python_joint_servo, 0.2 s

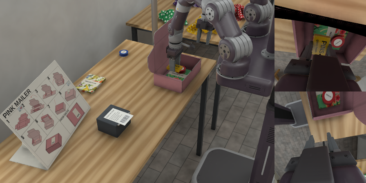R joints 24 14 44 105 33 26 -143, 341 -256 147, 1 26 -97, 100 -4 0, 45. L joints -32 44 22 91 0 24 29, 411 -26 95, 0 0 -100, -4 -100 0, 49. Torso joints 779. Base. Camera -195 1378 1076, 42 -68 -60, -87 -49 -5
right.servo_j([0.424, 0.236, 0.774, 1.832, 0.578, 0.462, -2.493])
right.gripper.move(0.045)
left.servo_j([-0.550, 0.760, 0.383, 1.581, -0.001, 0.419, 0.507])
left.gripper.move(0.049)
torso.move(0.779)
base.move(0.000, 0.000, 0.000)

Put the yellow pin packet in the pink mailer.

left.servo_j([-0.551, 0.843, 0.403, 1.530, -0.001, 0.363, 0.508])
left.gripper.move(0.046)
